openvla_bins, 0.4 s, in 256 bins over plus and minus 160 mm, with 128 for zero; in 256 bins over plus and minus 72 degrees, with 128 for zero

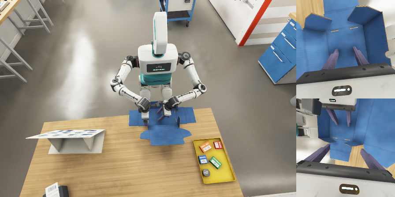R -16 134 1120, 3 40 92, 3 92 -40, 128. L 95 156 1257, -36 52 77, -5 -84 55, 60. Base. Camera 1960, -2 -54 -84

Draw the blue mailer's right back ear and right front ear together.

136 147 154 133 126 127 255 128 128 128 128 128 128 120 128 128 128
